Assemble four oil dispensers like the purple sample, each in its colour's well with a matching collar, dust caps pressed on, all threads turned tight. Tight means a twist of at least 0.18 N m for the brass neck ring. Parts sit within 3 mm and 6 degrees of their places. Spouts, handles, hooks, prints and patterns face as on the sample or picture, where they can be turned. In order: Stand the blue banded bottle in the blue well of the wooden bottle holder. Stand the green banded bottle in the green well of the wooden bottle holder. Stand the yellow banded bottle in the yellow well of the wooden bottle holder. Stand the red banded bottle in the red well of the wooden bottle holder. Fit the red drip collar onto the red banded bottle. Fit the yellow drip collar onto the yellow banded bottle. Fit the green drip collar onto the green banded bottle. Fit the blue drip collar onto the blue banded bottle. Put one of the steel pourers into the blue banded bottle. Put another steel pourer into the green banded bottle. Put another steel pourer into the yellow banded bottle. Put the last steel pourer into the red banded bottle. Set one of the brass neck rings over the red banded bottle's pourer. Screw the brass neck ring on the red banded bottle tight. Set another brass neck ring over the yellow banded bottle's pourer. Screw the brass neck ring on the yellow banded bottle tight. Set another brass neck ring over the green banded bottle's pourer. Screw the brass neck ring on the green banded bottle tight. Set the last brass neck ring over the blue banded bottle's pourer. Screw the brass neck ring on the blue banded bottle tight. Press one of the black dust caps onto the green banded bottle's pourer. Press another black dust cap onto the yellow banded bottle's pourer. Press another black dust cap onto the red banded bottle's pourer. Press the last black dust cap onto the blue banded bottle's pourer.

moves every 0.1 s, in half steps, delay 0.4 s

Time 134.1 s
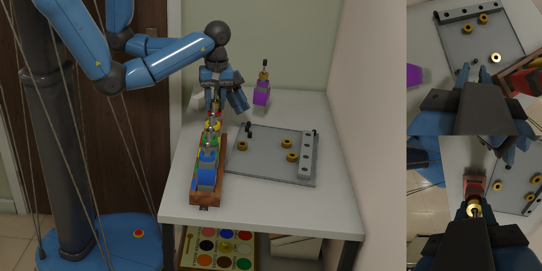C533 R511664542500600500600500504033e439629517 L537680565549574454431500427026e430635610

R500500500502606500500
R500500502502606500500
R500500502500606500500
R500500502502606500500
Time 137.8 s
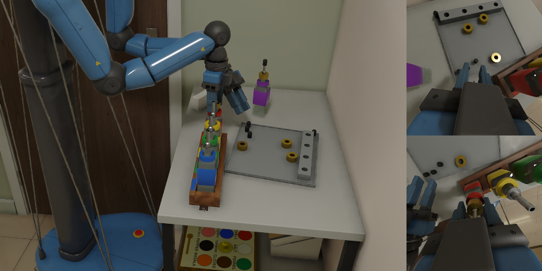C533 R511664542501600500476500403045e439629517 L537680565549574454431500427026e430635610

R500500500500394500500
R500500500500394500500
R500500500498394500500
R500498500498396500500
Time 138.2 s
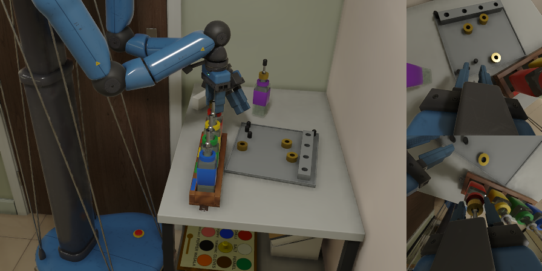C533 R511664542500600500553500415045e439629517 L537680565549574454431500427026e430635610

R498498500500396500500
R500498500500394500500
R500500500500394500500
R500500500500394500500
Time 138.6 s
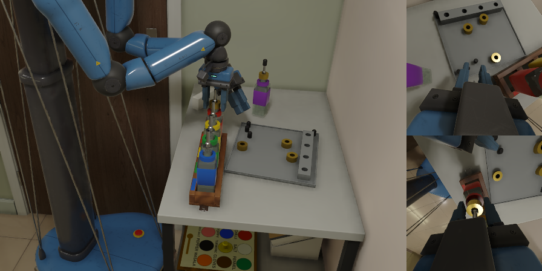C533 R511664542500600500598500481045e439629517 L537680565549574454431500427026e430635610

R500500500500396500500
R500498500500396500476
R500498500500394500500
R500498500500402500500
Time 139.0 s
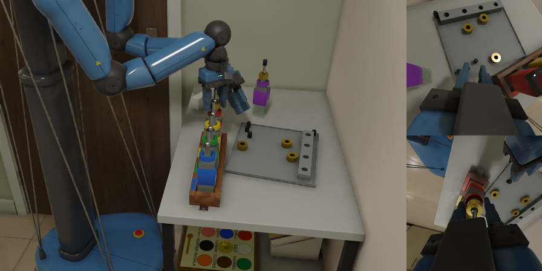C533 R511664542500600500581500558045e439628517 L537680565549574454431500427026e430635610

R498500500500440500500
R498500500500486500500
R500500500500540500500
R500500500500584500500
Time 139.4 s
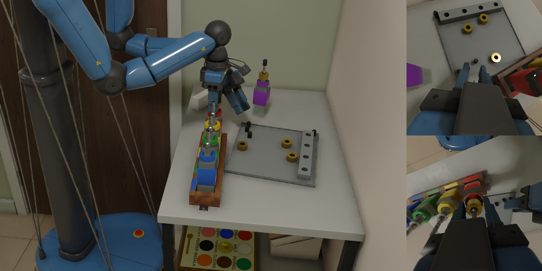C533 R511664542500600500514500599036e439628517 L537680565549574454431500427026e430635610

R500500500500602500500
R500500500500602500500
R500500500500602500500
R500500500500604500500
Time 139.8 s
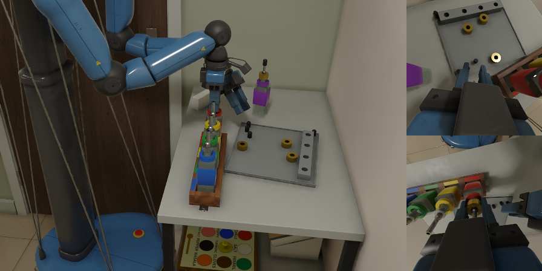C533 R511663542500600500520500598032e439628517 L537680565549574454431500427026e430635610

R500500500500604500500
R500500502500602500500
R500500502500602500500
R500500500500604500500
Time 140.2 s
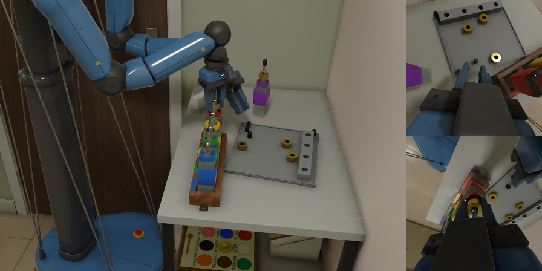C533 R511664542500600500584500554032e439629517 L537680565549574454431500427026e430635610

R500500500500604500500
R500500500500602500500
R498500500502604500500
R498500500502606500500
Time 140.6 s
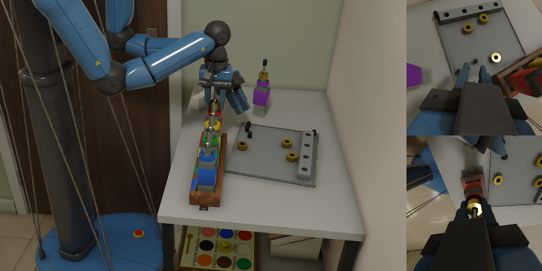C533 R511664542500600500598500478032e439629517 L537680565549574454431500427026e430635610

R498500500500606500500
R498500502500598502500
R498500502500562500500
R500500502500524500500
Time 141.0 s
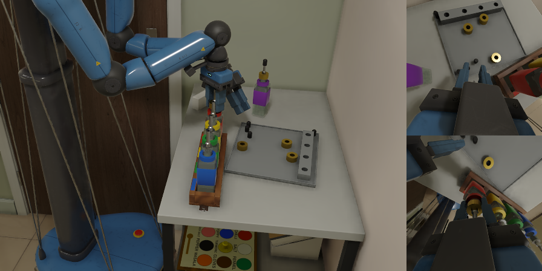C533 R512664542501600500554500416034e439629517 L537680565549574454431500427026e430635610

hold
hold
R500500500502502500512
hold
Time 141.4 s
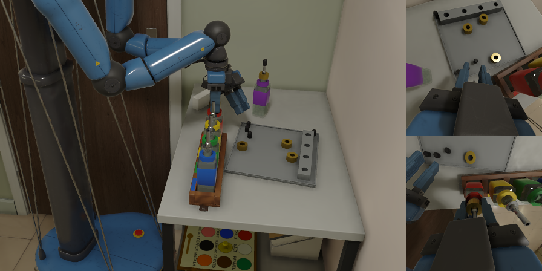C533 R511664542501600499501499400033e439629517 L537680565549574454431500427026e430635610

hold
R500500502
hold
hold
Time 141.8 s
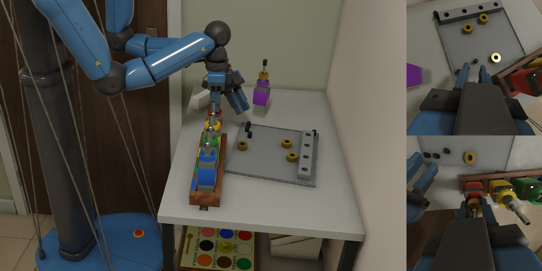C533 R511664542500600500500500400033e439629517 L537680565549574454431500427026e430635610

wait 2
R500472500499500490500
R496450499499500480500 L500498498
R478466497499500476500 L498490486502506502500
R460494494499500476500 L496484471505514505500
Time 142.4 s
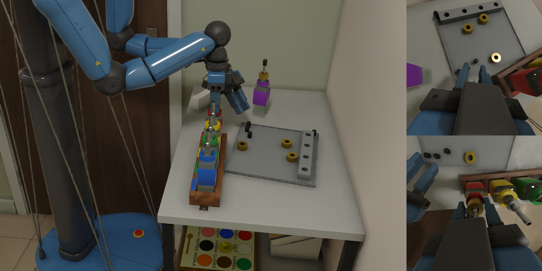C533 R511664542500600500500500400045e439629517 L537680565549574454431500427026e430635610

R443518490500500472500 L497494453507524507500
R431536488501500468500 L498508439509530509519
R423542487501500468500 L497518435513530510500
R422542483500500472500 L497522437513530508500
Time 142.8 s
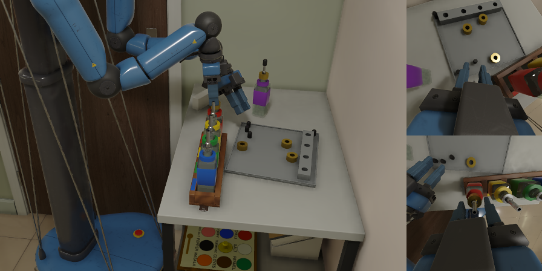C533 R510657542512599500500500400045e433631516 L537679564547575454430500429026e431635610

R420540468501500482500 L496526441513530508500
R420536452 L495530447513530506500
R431526432 L498534459509524505500
R445514416 L499534476506516503500
